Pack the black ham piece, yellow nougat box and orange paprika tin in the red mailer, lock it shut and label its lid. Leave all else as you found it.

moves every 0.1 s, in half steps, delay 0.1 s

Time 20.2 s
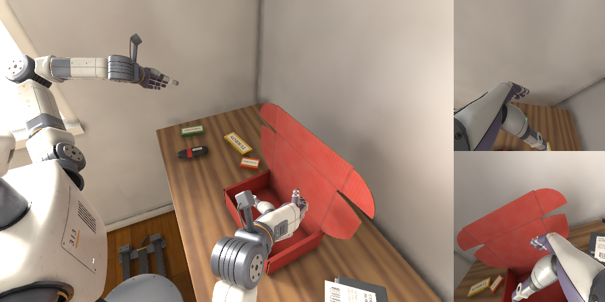C543 R525624338494546588600502506096t515488623i521606624m504606625r487607622l472604602e486653230 L441608464576556532553474419096t515512623i521394624m504394625r487393622l472396602e337581434

hold
R500496500 L500496500
R500488500e500488500 L500488500e500488500
R500474500e500474500 L500474500e500474500
R500462500e500462500 L500462500e500462500
R498452500e502456502 L500452500e500456500
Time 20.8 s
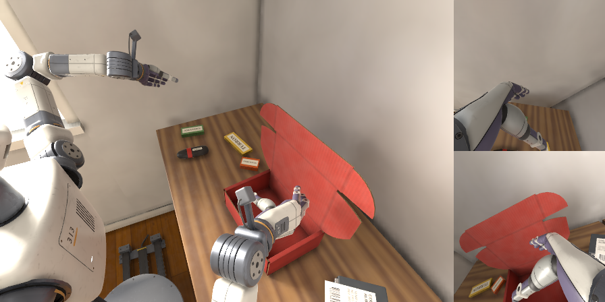C543 R525620338494546588600502506096t515488623i521606624m504606625r487607622l472604602e486650230 L441605464576556532553474419096t515512623i521394624m504394625r487393622l472396602e337579434

R500446500e504452502 L500446500e500452498
R500452500e502454502 L500452500e500456498
R500460500e500458500 L500458500e500460500
R500460500e500460500 L500460500e500460500
R500462500e500462500 L500462500e500460500
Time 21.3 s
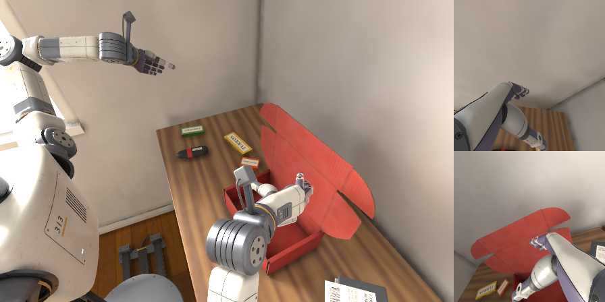C543 R524607338494546588600502506096t515488623i521606624m504606625r487607622l472604602e487638231 L441592464576556532553474419096t515512623i521394624m504394625r487393622l472396602e337567433

R500464500e498462498 L500464500e500462500
R500462500e498460498 L500462500e500460500
R500458500e500458500 L500458500e500458500
R500458500e500458500 L500458500e500458500
R500460500e500460500 L500460500e500460500
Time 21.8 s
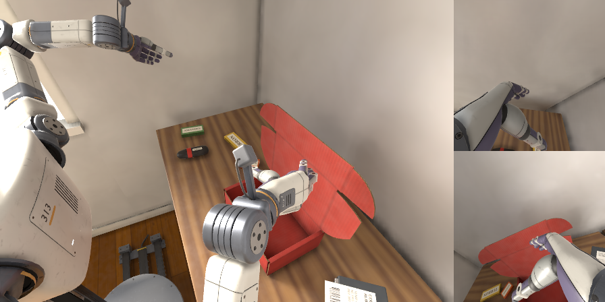C543 R524597338494546588600502506096t515488623i521606624m504606625r487607622l472604602e487628231 L441581464576556532553474419096t515512623i521394624m504394625r487393622l472396602e337556433

R500462500e498462500 L500464500e500462502
R500458500e500458500 L500458500e500458500
R500458500e500458500 L500458500e500458500
R500460500e500460498 L500460500e500460500
R500468500e496464497 L500468500e500462502
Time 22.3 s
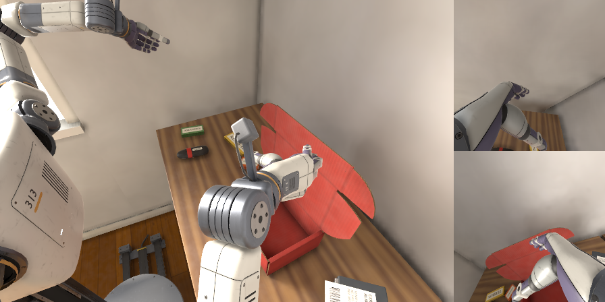C543 R524587338494546588600502506096t515488623i521606624m504606625r487607622l472604602e487617231 L441571464576556532553474419096t515512623i521394624m504394625r487393622l472396602e337545433

R500480500e496474497 L500480500e500472502
hold
L500498500
hold
hold
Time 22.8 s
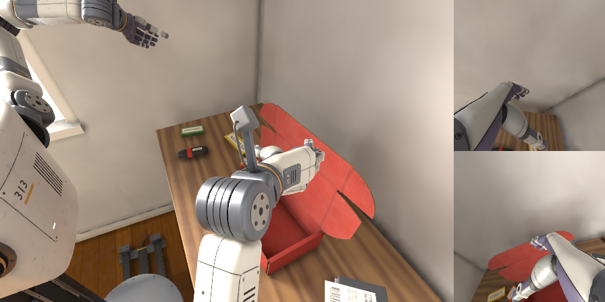C543 R524583338494546588600502506096t515488623i521606624m504606625r487607622l472604602e486612230 L441567464576556532553474419096t515512623i521394624m504394625r487393622l472396602e337540434

hold
R503502494503498506500t500506501i500494501m500493500r500493500l500495503 L508516497492502497500t500494501i500506501m500507500r500507500l500505503
R506504485507494511500t500512501i500488501m500488500r500488500l500491505 L515536494483502492500t500489501i500512501m500512500r500512500l500509505
R512508478510492515500i500486501m500488500r500488500 L523554491475504489500t500492501i500507501r500511500
R513512476510490519500t500513500i500488500m500488500r500488500l501490504 L527562487468504488500t500494500i500505500m500505500r500505500l500504502
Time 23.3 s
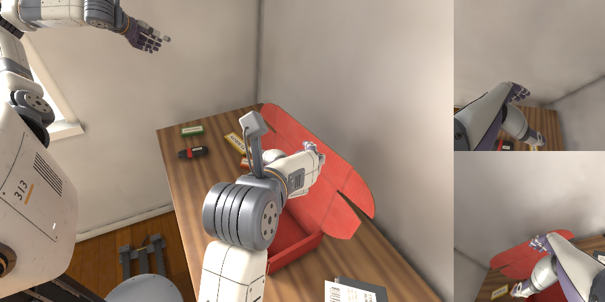C543 R525583336489543590599507509086t515496624i521596626m504598625r488598622l472598606e485612229 L443572463579555527551466421086t515504624i521403626m504402625r488402622l472402606e337542435

R513512474513490523500t500512500i500489500m500488500r500488500l501490503 L530566484464504486500t500497500r500502500l501501501
R513512474515490522500t500513500i500489500m500488500r500488500l500491502 L530562482464504486500t500490501i500506500m500502500
R513512472513490523500t500513500i500489500m500488500r500488500l500486501 L530558480464504484500t500496500i500501500
R511510475513490525500t500512500i500489500m500488500r500488500l500488500 L528554479466502484500t500501500m500501500
R511510475513490525500t500510500i500490500m500489500r500489500l500489500 L529552476466502484500
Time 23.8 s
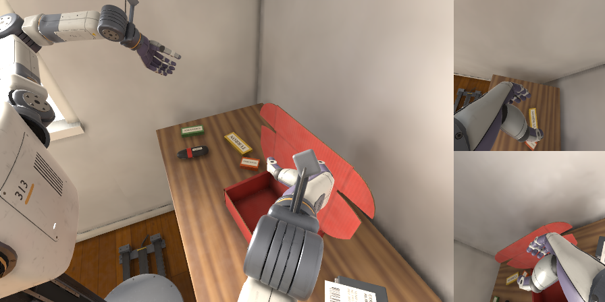C543 R528586330473529592595525520050t515514624i521579626m504580625r488580622l473581610e481614223 L452588458587550507542436435074t515496625i521408626m504407625r488405622l473405607e340555442

R511512476513492525500t500503500i500494500m500495500r500495500l500496500 L529548476466500486500
R511512476513492525500t500502500i500496500m500496500r500497500l500497500 L529546476464500486500
R512512478513492525500t500499500i500499500m500499500 L529542476464500484500
R512510478513492525500t500505499i500496499m500498499 L529538476464498484500
R510510479513492525500t500503500i500499500m500499500r500499500 L529534476464496484500
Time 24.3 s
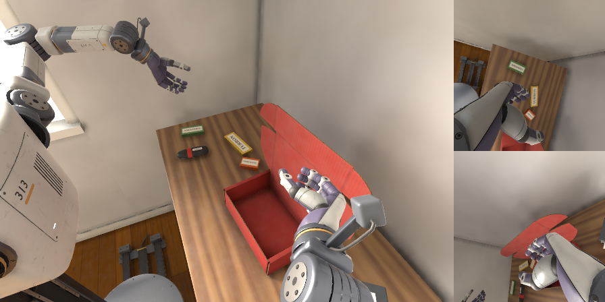C543 R530588324462510592585542531036t515521624i521571626m504571625r488572622l473573609e478617221 L460600451593537493531414460079t515500625i521406626m504406625r488405622l473405607e342562445

R508510481513492525500t500506499i500497499m500498499 L529530476466496486500
R508510483513492527500t500499500i500501500m500501500 L527528477466496486500
R510510483513492527500t500499500i500501500m500500501 L528526479466496486500
R510510483511494525500m500501501 L530522478466494486500
R508510481511494525500 L530520480466494486500
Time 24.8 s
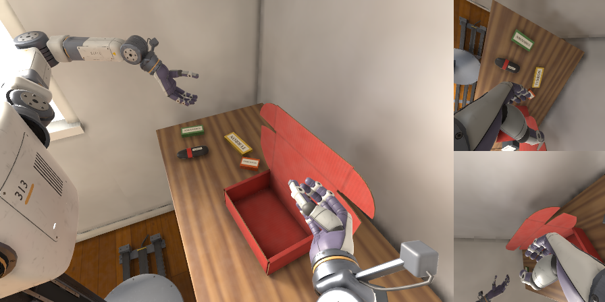C543 R533590318455489589571557543032t515523624i521569625m504571625r488571622l473573609e476621222 L468607445597521488519402490079t515500625i521406626m504406625r488405622l473405607e344568447

R506510483511494527500i500501500 L530518482466494484500
R506510485511492527500 L530516482466492486500
R506508485511494527500 L530514484464490486500
R508508485511494527500 L529512487464490486500
R506508485511494527500 L529510488466490486500
